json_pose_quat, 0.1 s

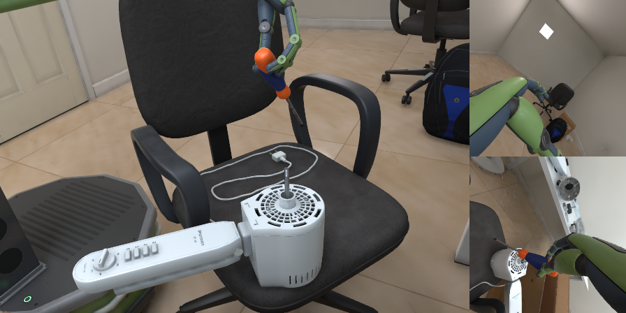R 120 -679 793, -60 9 -79, -7 -100 -6, 22, tips 27 46 146, 24 87 145, 6 80 146. L 533 -87 1014, 38 -88 -27, -92 -36 -12, 118, tips 15 27 141, 23 -110 144, 6 -110 144. Camera -432 -980 987, 72 47 -52, 50 -86 -10
{"right": {"position": [0.120, -0.679, 0.793], "rotation": [0.040, -0.947, 0.021, 0.318], "gripper": 0.022, "thumb": [0.027, 0.046, 0.146], "index": [0.024, 0.087, 0.145], "middle": [0.006, 0.080, 0.146]}, "left": {"position": [0.533, -0.087, 1.014], "rotation": [0.301, 0.638, -0.478, 0.524], "gripper": 0.118, "thumb": [0.015, 0.027, 0.141], "index": [0.023, -0.110, 0.144], "middle": [0.006, -0.110, 0.144]}}

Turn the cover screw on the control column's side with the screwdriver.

{"right": {"position": [0.063, -0.700, 0.835], "rotation": [0.035, -0.896, -0.046, 0.440], "gripper": 0.008, "thumb": [0.028, 0.086, 0.131], "index": [0.023, 0.063, 0.142], "middle": [0.006, 0.063, 0.142]}, "left": {"rotation": [0.300, 0.638, -0.477, 0.525]}}
